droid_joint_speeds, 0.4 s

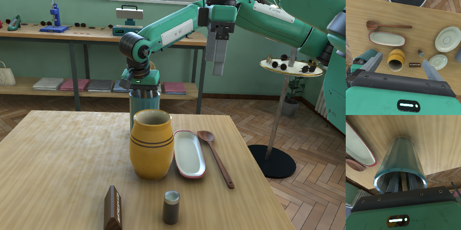R joints 107 18 -124 68 -71 88 -38, 701 -204 113, -12 -29 -95, 98 -19 -7, 26. L joints 112 23 -85 96 111 -100 76, 531 38 325, 0 0 -100, 0 100 0, 110. Torso joints 622. Camera 638 636 474, -4 -90 -43, -100 1 6

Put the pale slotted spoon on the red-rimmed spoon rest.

[0.00, 0.00, 0.00, 0.00, 0.00, 0.00, 0.00, 0.99, 0.00, 0.00, 0.00, 0.00, 0.00, 0.00, 0.00, 0.00, 0.000]
